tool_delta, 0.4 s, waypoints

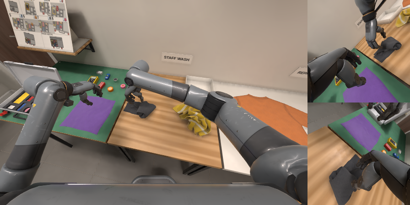R -101 545 428, 32 94 -4, -93 33 14, 47, tips 17 15 123, 26 79 125, 6 79 125, -15 79 121. L -305 461 376, 4 99 9, -47 10 -87, 44, tips 16 -17 123, 26 -77 125, 6 -77 124, -15 -77 121. Base. Head 0 53. Camera 1435, 0 80 61, 100 0 0

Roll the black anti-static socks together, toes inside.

R500493488479500500513t500494500i501506500m500506500r499506500 L499501500500500500501t500500500i500500500m500500500r500500500 B500500500 E502500
